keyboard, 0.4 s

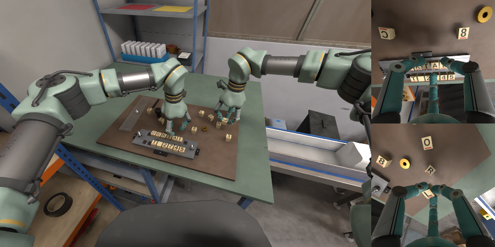R 175 431 461, -2 100 1, 100 2 -7, 14, tips 0 -20 146, 5 3 146, -16 10 147. L -43 445 417, -2 100 1, 99 2 14, 37, tips 0 26 147, 23 -13 146, -24 -13 147. Base. Head -3 45. Camera 1427, 0 71 71, 100 0 0

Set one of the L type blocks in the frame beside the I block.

R> a86 f2 s43 k1 e39 j3 x14 index 0 0 1 middle -1 -1 0 L> a38 w50 q43 l1
